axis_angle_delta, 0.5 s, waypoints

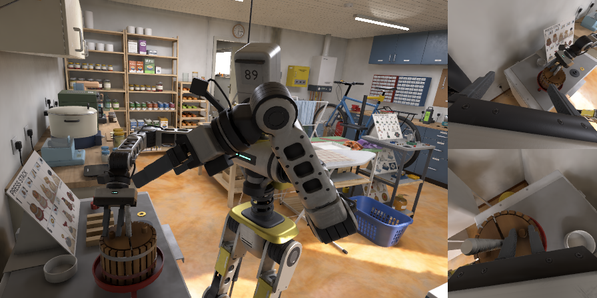R 554 -55 146, 33 51 -79, 83 -55 -1, 25. L 561 251 431, 49 -64 -59, -85 -49 -18, 110. Base. Camera 766 631 601, -64 -72 -28, -76 65 7

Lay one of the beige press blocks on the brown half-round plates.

right position: -2.8 -7.2 2.8; rotation: -0.03 0.02 -1.00 16.6
left position: 0.0 0.0 0.0
base: 0.0 0.0 0.0
